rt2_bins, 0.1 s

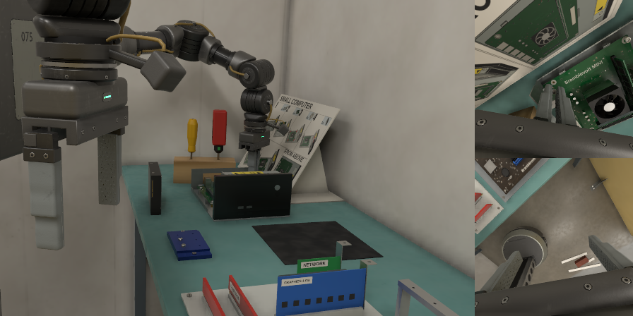R 425 -469 259, 0 0 -100, 0 -100 0, 110. L 478 532 61, 0 0 -100, -36 -93 0, 8. Base. Camera 622 -879 411, -13 97 -21, 99 15 4

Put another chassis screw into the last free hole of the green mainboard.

0 128 128 128 128 128 128 0 128 128 122 128 128 128 254 128 128 128
